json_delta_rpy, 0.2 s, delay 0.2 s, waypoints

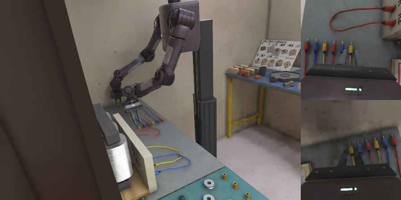R 508 -309 868, 8 -49 -87, -99 -17 0, 22. L 379 99 867, -15 48 -87, 96 29 0, 23. Base. Camera 377 1262 1485, -8 -92 -38, -98 14 -12

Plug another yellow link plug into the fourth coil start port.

{"right": {"position": {"x": -0.4, "y": -2.5, "z": -4.5}, "rotation": {"roll": 0.0, "pitch": -0.4, "yaw": 1.8}, "grip": 0.21}, "left": {"position": {"x": -0.1, "y": 3.3, "z": -5.4}, "rotation": {"roll": 0.0, "pitch": 0.0, "yaw": -0.2}}, "base": {"forward": -0.1, "left": 0.3, "turn_left": 0.0}}
